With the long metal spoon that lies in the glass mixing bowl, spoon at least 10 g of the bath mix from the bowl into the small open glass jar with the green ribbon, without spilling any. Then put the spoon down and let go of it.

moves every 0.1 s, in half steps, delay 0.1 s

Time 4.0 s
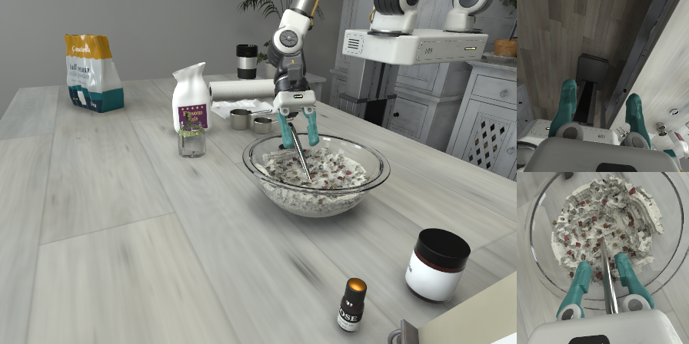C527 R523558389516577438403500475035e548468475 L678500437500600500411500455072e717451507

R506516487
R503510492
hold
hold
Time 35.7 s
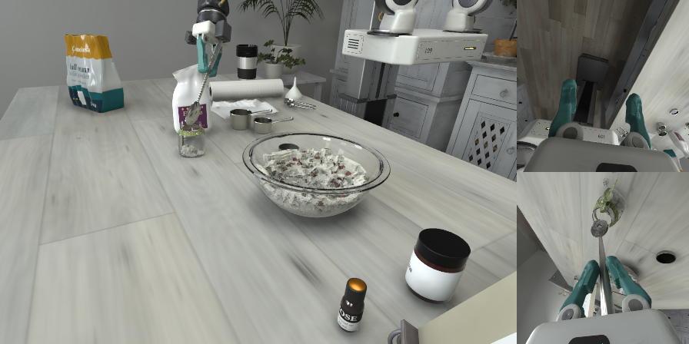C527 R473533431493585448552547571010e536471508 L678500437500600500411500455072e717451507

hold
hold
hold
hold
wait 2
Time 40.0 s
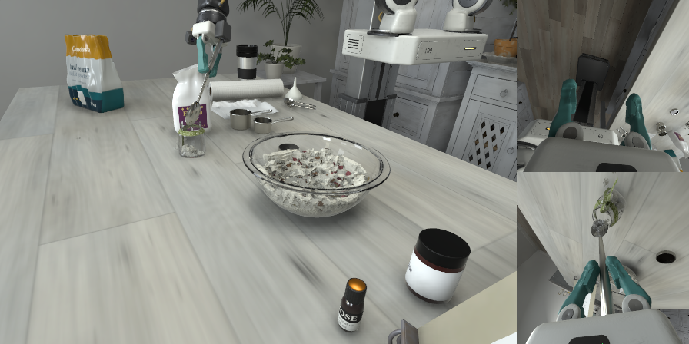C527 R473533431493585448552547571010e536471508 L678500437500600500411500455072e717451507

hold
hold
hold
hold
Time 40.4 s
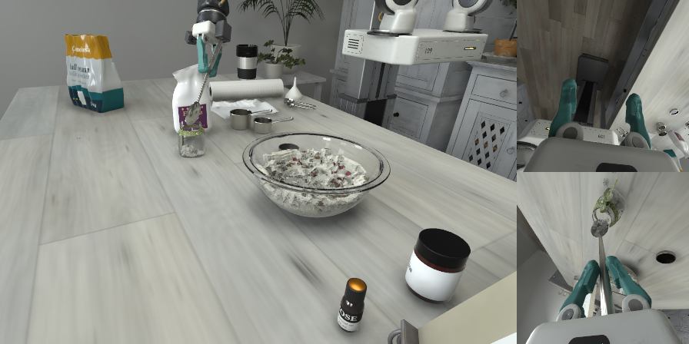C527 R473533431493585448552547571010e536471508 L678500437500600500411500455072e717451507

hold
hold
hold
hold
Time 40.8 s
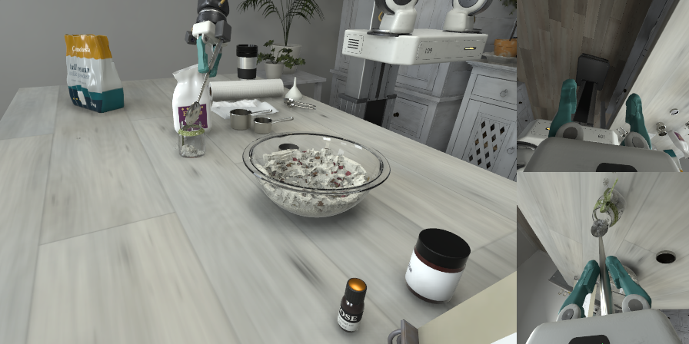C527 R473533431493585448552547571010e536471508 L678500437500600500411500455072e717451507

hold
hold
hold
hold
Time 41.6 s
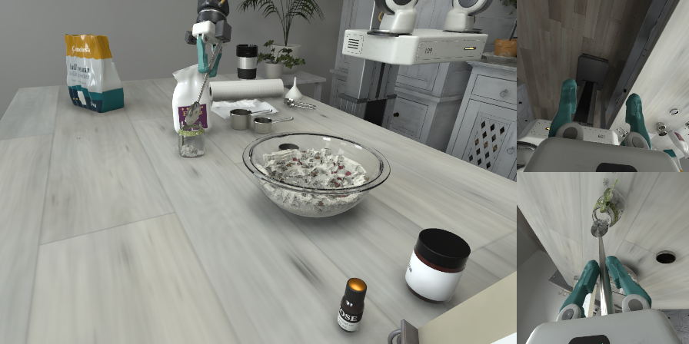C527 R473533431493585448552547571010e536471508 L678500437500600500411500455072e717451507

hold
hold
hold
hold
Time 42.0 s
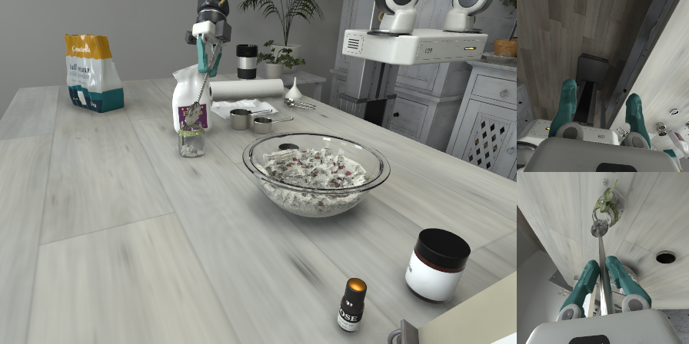C527 R473533431493585448552547571010e536471508 L678500437500600500411500455072e717451507

hold
hold
hold
hold
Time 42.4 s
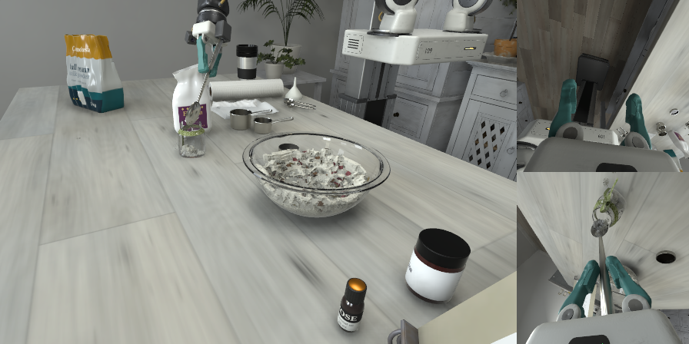C527 R473533431493585448552547571010e536471508 L678500437500600500411500455072e717451507

hold
hold
hold
hold
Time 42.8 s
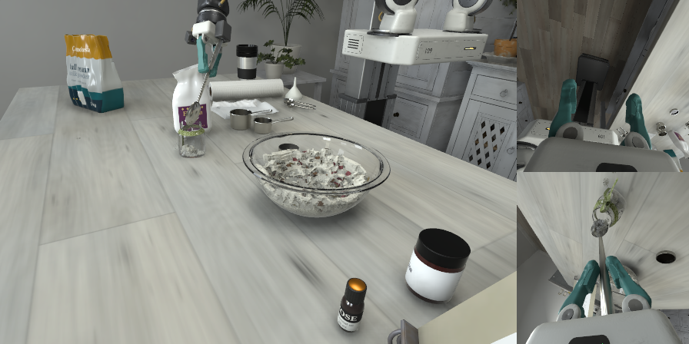C527 R473533431493585448552547571010e536471508 L678500437500600500411500455072e717451507

hold
hold
hold
hold
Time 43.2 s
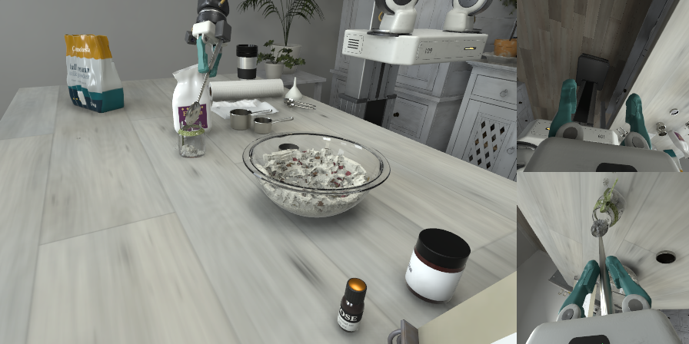C527 R473533431493585448552547571010e536471508 L678500437500600500411500455072e717451507

hold
hold
R503498503e501494493
Re506484487
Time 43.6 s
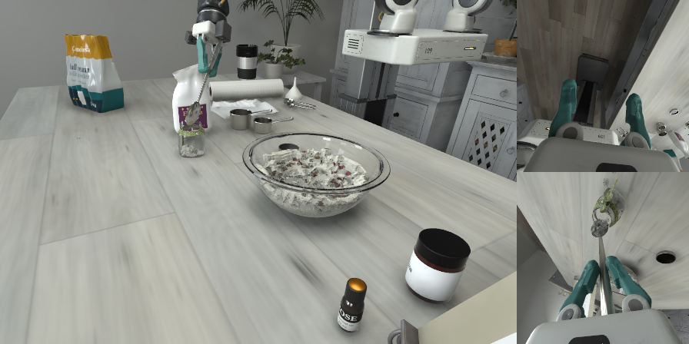C527 R473533431493585448552547571010e536471508 L678500437500600500411500455072e717451507

Re505482481
Re504484479
R501496502503496501500
R503496501503492503500
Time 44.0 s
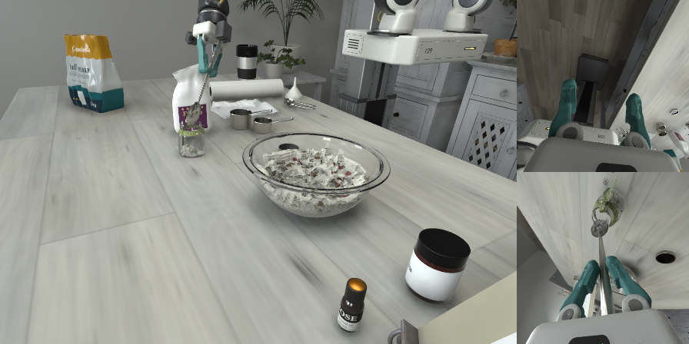C527 R474533431493585448552547571010e537468505 L678500437500600500411500455072e717451507

R503496503507486506500
R501494504510478509500e495518493
R501492504513470510500
R500494504513468512500e494526485
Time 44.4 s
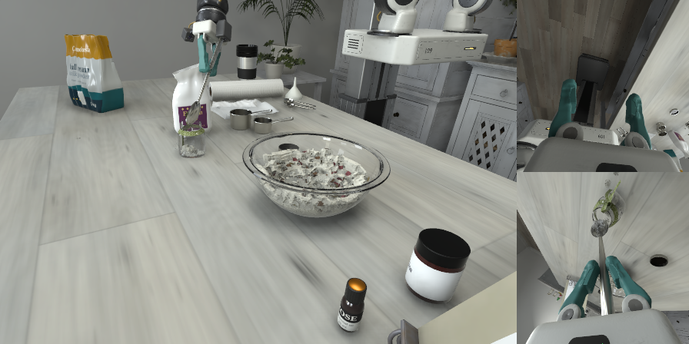C527 R474532431495588452543545578010e537469503 L678500437500600500411500455072e717451507

R501494502514466514500
R501494504514466514500
R504494505514466514500
R504494505515468516500
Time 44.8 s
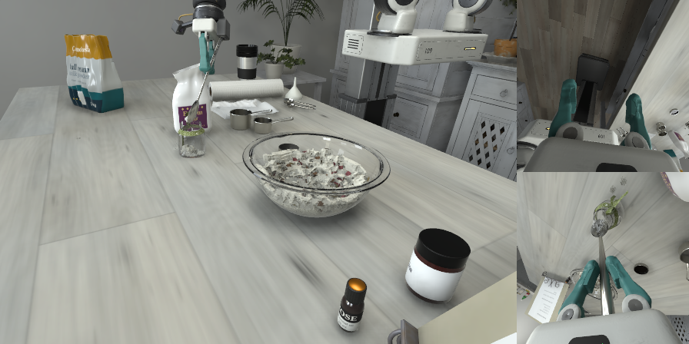C527 R474532431498592460518540590010e536472500 L678500437500600500411500455072e717451507

R507496506514468518500
R507498506512468519500
R507500508512468519500
R508500510511468517500
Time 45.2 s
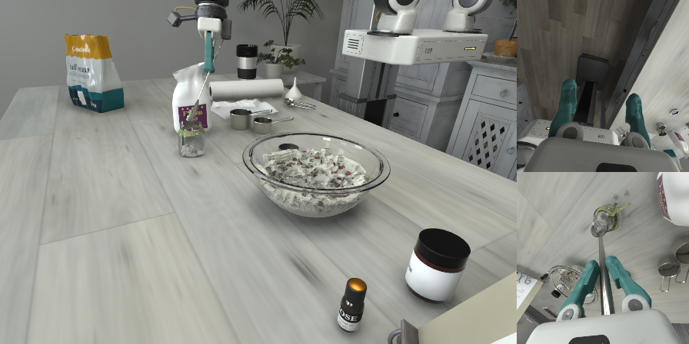C527 R474531432494595469491531595010e537470499 L678500437500600500411500455072e717451507

R506498510512468519500
R506500509514468518500
R506500509514468518500
R506500509512468519500
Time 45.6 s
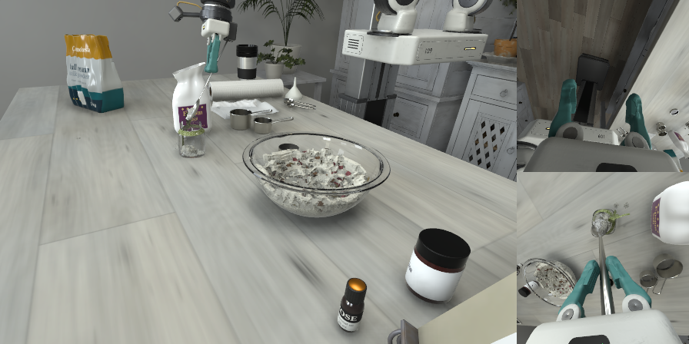C527 R475532433488596475466519592010e538467500 L678500437500600500411500455072e717451507

R506500510510468520500
R507500512507470519500
R510502513505476522500
R512504514497484525500e514460524
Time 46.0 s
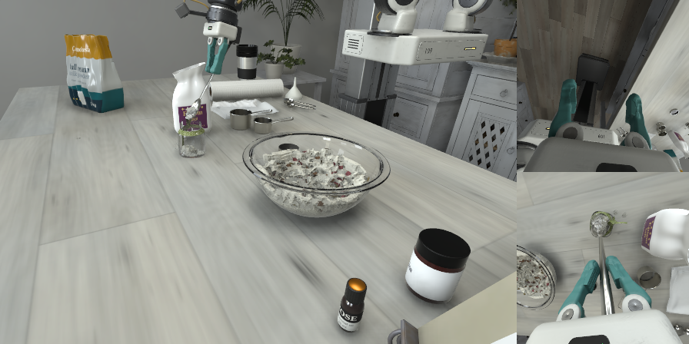C527 R476533434480596479444506582010e539464502 L678500437500600500411500455072e717451507

R516508517487490527500e521450526
R519512520482496529500
R521514520478500531500
R524520516476500527500
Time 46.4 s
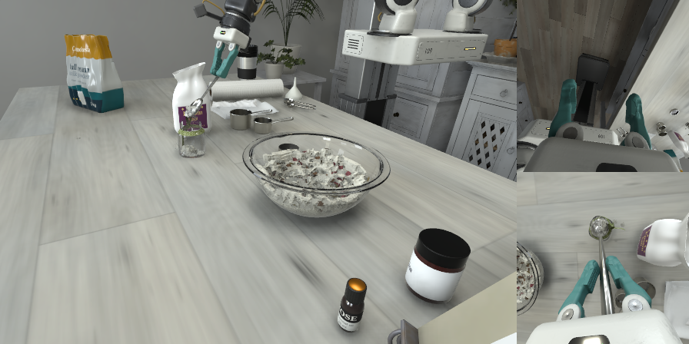C527 R479535437463588471437499577010e543454507 L678500437500600500411500455072e717451507

R532530509481494518500e551450419
R524512505486494514500e564458386
R511494506486498514500
R509486507487496516500
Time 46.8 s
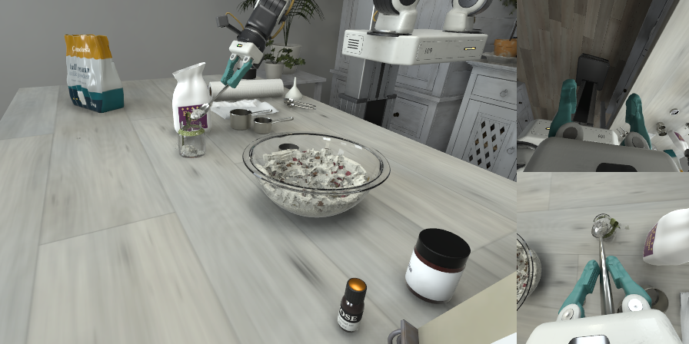C527 R484540439452577458434501575010e554443493 L678500437500600500411500455072e716451507

R520490501487488516500e534496450
R534490493488480513500
R545488482492472507500
R548488474495468504500
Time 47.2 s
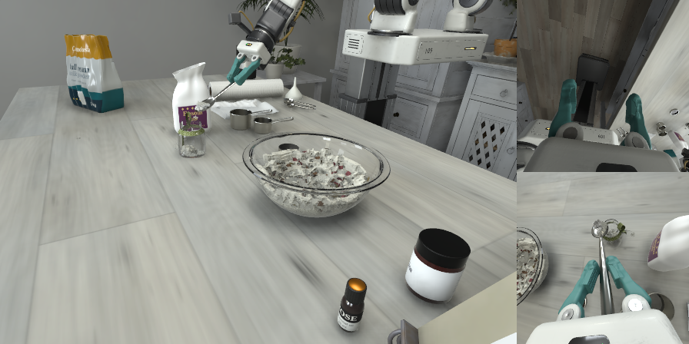C527 R489538438449567447428500570010e561441483 L678500437500600500411500455072e717451507

R549490467499464503500
R550490463500462500500
R547492457502460499500
R546492453504460499500e492502507
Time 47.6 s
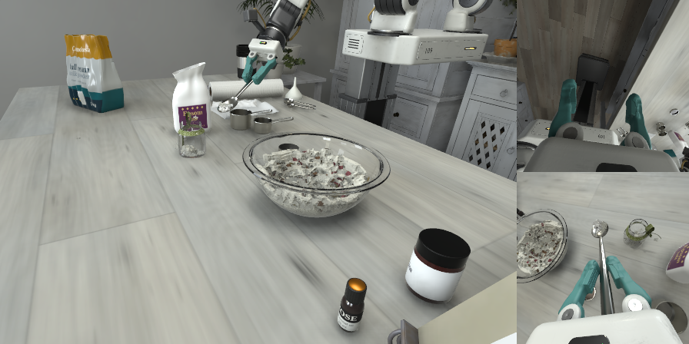C527 R499536432462566435414500550010e563439484 L678500437500600500411500455072e716451506

R545494452504460499500
R543492450504460499500
R543496446506460498500
R540498445508464499500
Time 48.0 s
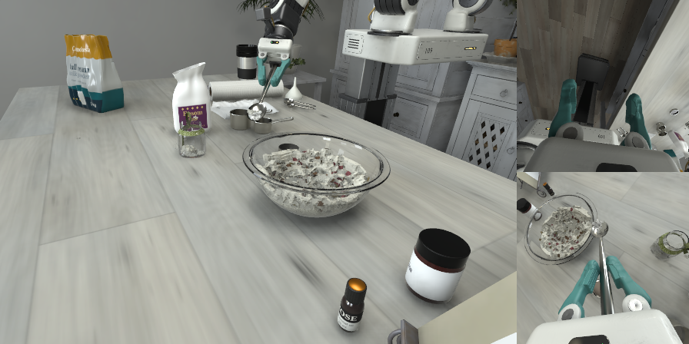C527 R508535421483568429403499523010e562440483 L678500437500600500411500455072e716451506

R537504446513466499500
R531510449517468500500
R526518453520470501500
R521524457522476502500
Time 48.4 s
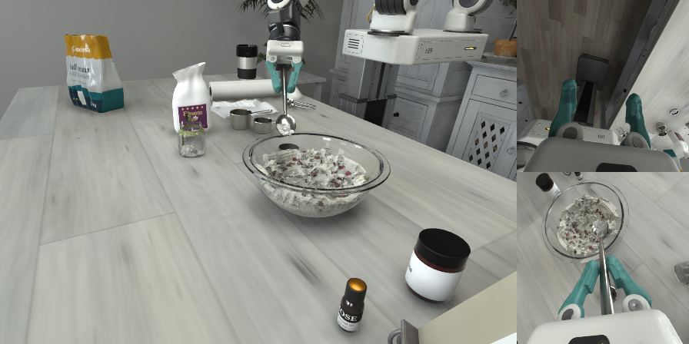C527 R516536409501574433400500498010e563444477 L678500437500600500411500455072e717451506

R516532465518482501500
R512536471513488501500
R508538477507494501500
R507534480501498502500
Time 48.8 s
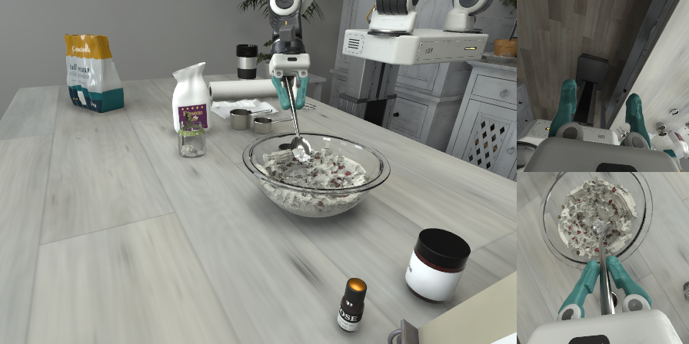C527 R519543401510583445401501483010e564452468 L678500437500600500411500455072e717451507

R507530480
R506526478496500500500
R505524476494500500500
R505522476494500500500
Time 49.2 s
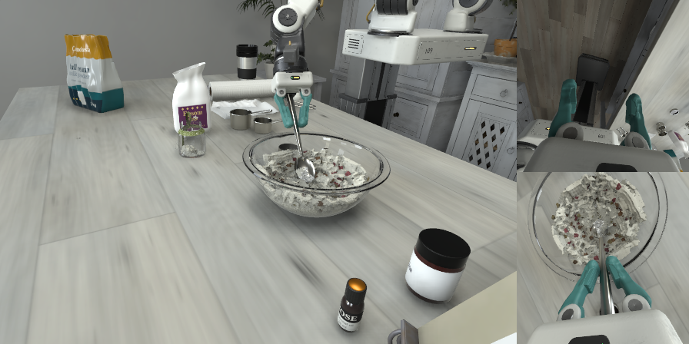C527 R520551395510583445402500482010e562459464 L678500437500600500411500455072e717450507

R505520476493500499500
R506518478493500499500
R505516481491500499500
R505512481488500498500
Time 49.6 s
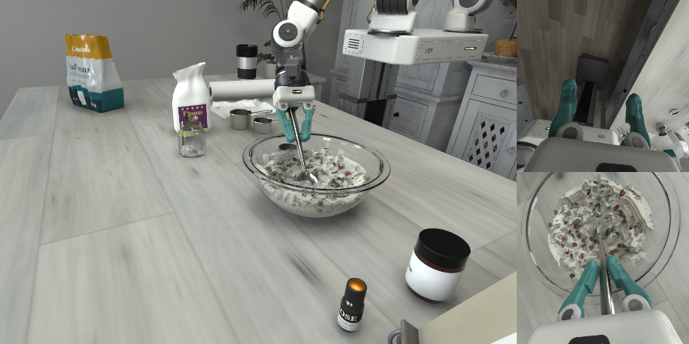C527 R521556390511580441402500482010e561464463 L678500437500600500411500455072e717451507

R504506483488500498500
R505502485487500499500
R504498488487500499500
R503494490486500497500
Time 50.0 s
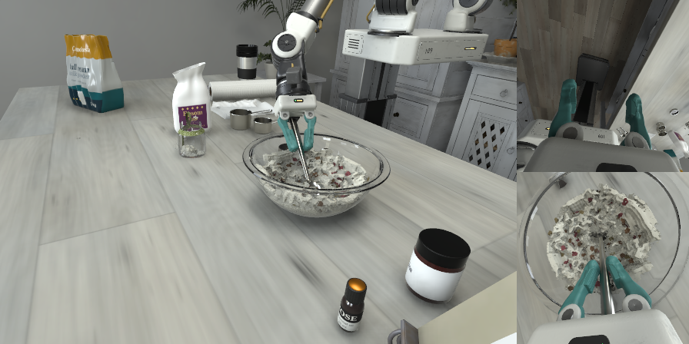C527 R522558386512575435402500481010e558468463 L678500437500600500411500455072e717451507

R504490490488500496500
R503488490488500498500
R503484492488500498500
R502482495490500497500
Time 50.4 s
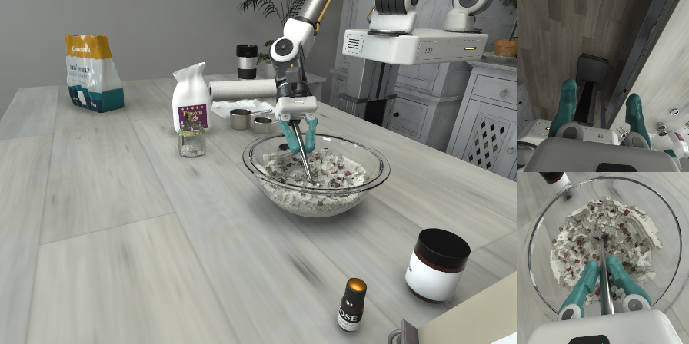C527 R523557383513569429402500482010e556470464 L678500437500600500411500455072e717451507

R501478497491500499500
R501474502493500499500
R500470511493500499500
R498468522
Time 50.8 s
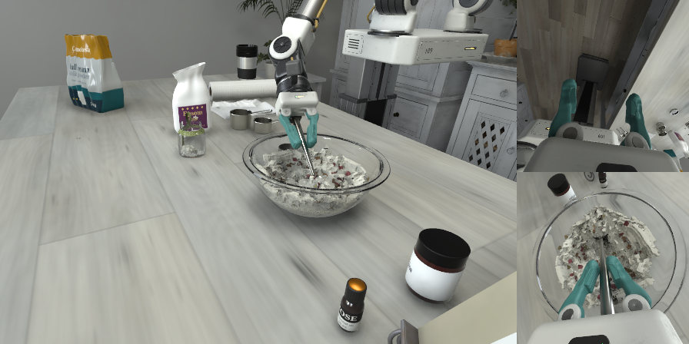C527 R523553382514565425402500482010e555468466 L678500437500600500411500455072e717451507

R498464531
R496462538
R496464538
R496468534
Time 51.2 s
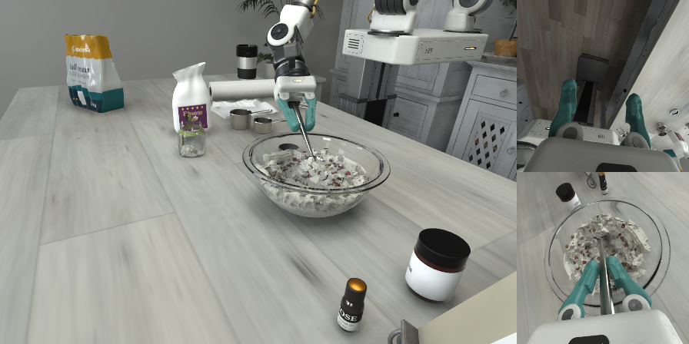C527 R522546387514563424402500482010e554461470 L678500437500600500411500455072e717451507

R497476525
R498486516
R499492509
hold
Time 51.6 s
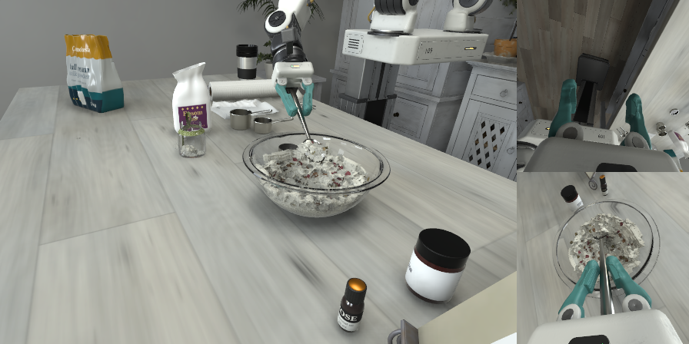C527 R521542392514563424402500482010e555456474 L678500437500600500411500455072e717451507

hold
hold
hold
hold
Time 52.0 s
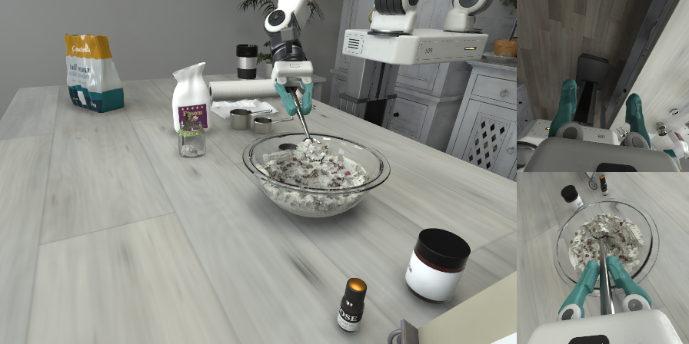C527 R521542392514563424402500482010e555456474 L678500437500600500411500455072e717451507

hold
hold
hold
hold
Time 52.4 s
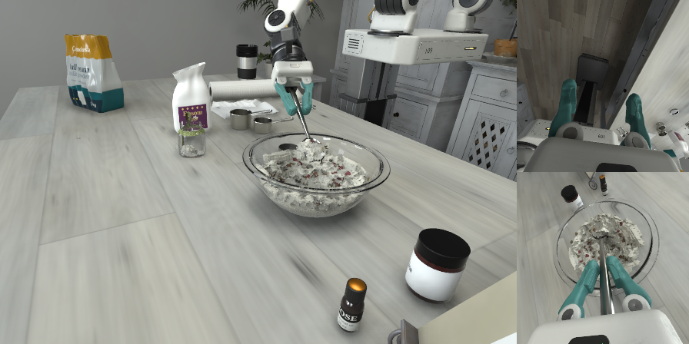C527 R521542392514563424402500482010e555456474 L678500437500600500411500455072e717451507

hold
hold
hold
hold
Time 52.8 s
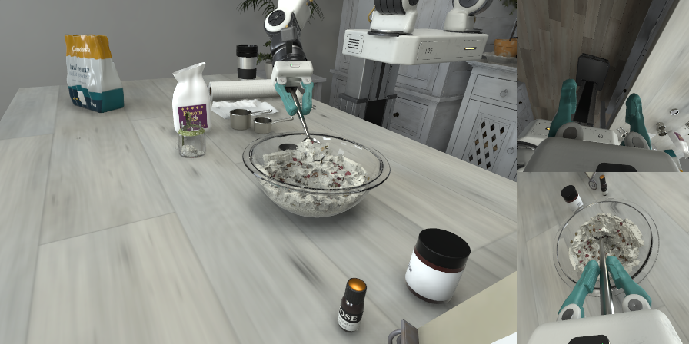C527 R521542392514563424402500482010e555456474 L678500437500600500411500455072e717451507

hold
hold
hold
hold
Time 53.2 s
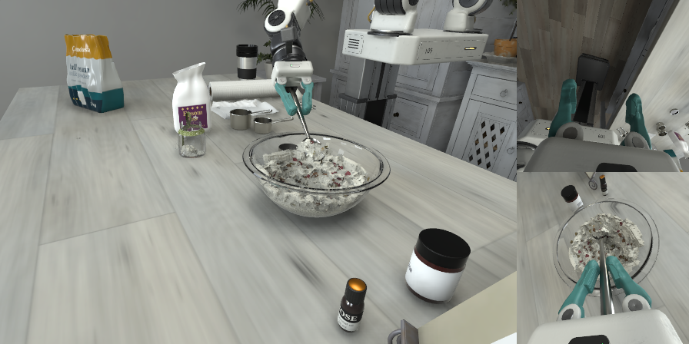C527 R521542392514563424402500482010e555456474 L678500437500600500411500455072e717451507

hold
hold
hold
hold
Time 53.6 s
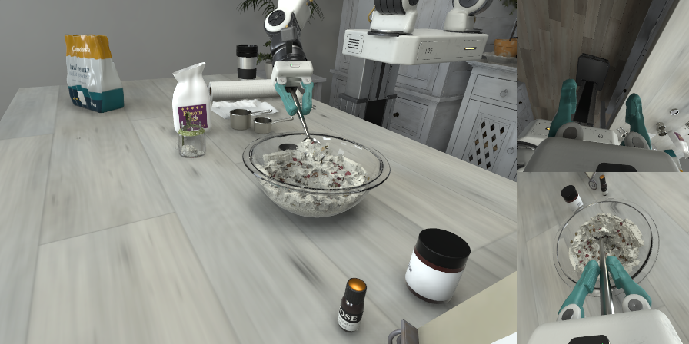C527 R521542392514563424402500482010e555456474 L678500437500600500411500455072e717451507

hold
hold
hold
hold
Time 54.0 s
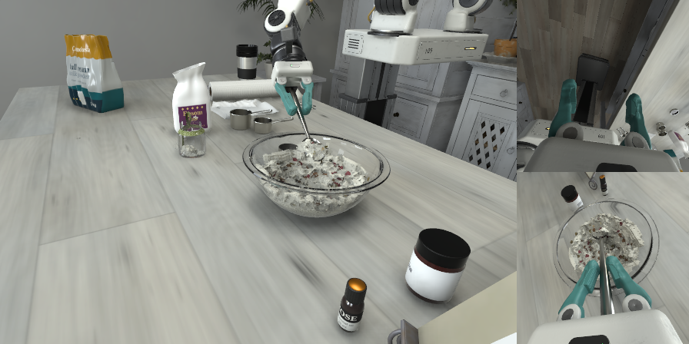C527 R521542392514563424402500482010e555456474 L678500437500600500411500455072e717451507

hold
hold
hold
hold
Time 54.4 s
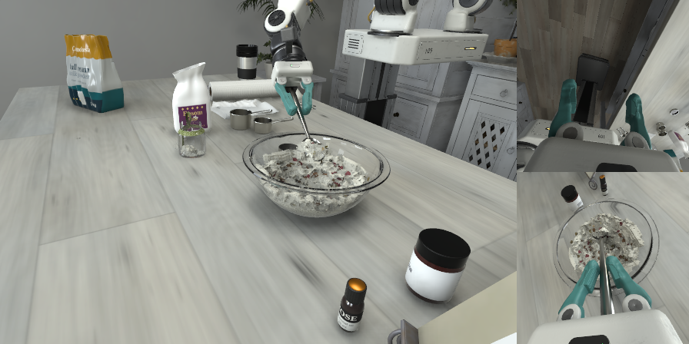C527 R521542392514563424402500482010e555456474 L678500437500600500411500455072e717451507

hold
hold
hold
hold
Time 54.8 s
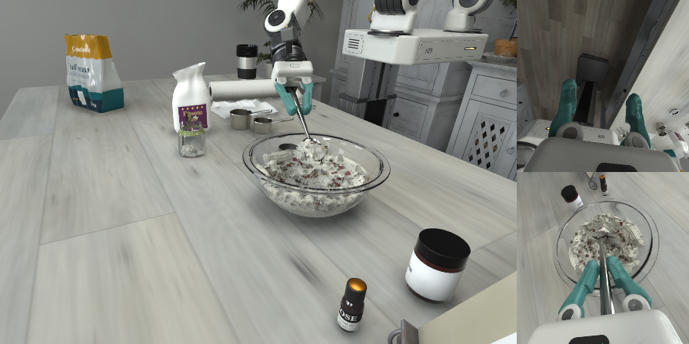C527 R521542392514563424402500482010e555456474 L678500437500600500411500455072e717451507

hold
hold
Re490504508
R501498504e476508527
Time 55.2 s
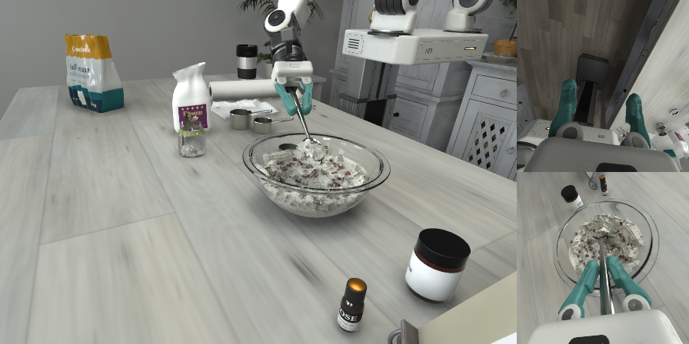C527 R521542392514563424402500482010e555456474 L678500437500600500411500455072e717451507

Re466512538
Re464516540
Re466518539
Re470522538
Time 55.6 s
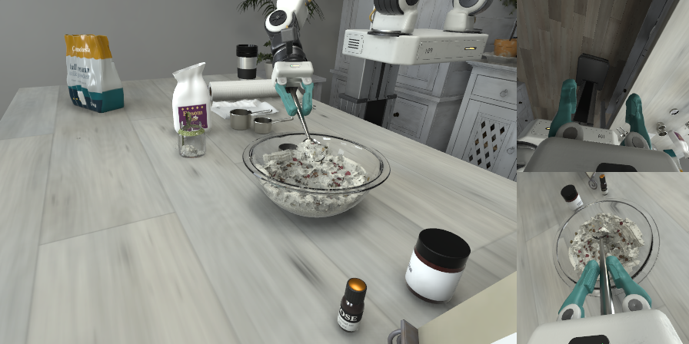C527 R521542392514564424402500482010e549458481 L678500437500600500411500455072e717451507

Re473522535
R501496502498500501500e477522529
R501496502497498503500e486514519
R501496504497496508500e492508512
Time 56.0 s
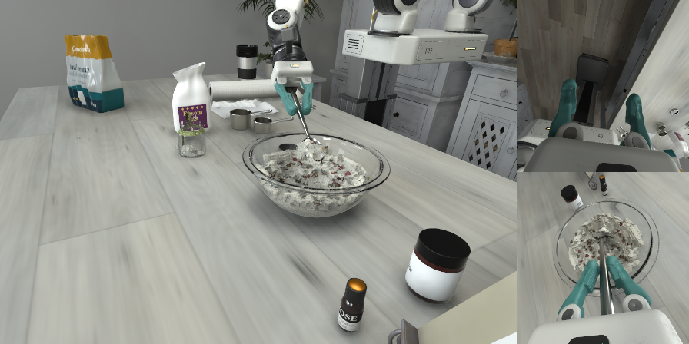C527 R521542392514563424402500482010e544462488 L678500437500600500411500455072e717451507

R504496505495494515500
R505496507494492522500
R507496506492490529500
R507496506492488533500
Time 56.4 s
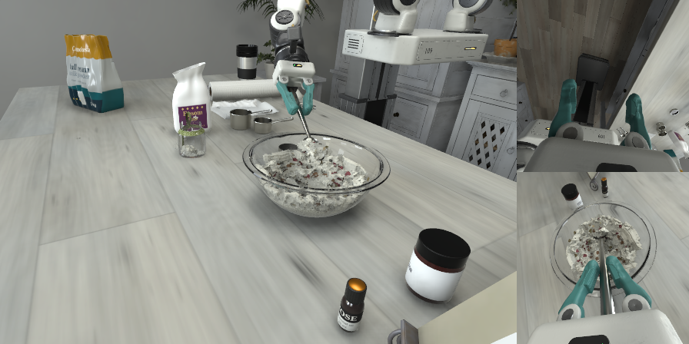C527 R521541393511562422403489478010e542463491 L678500437500600500411500455072e717451507

R507496506490488534500
R507498506490488534500
R506496504490486534500
R506496504490486534500
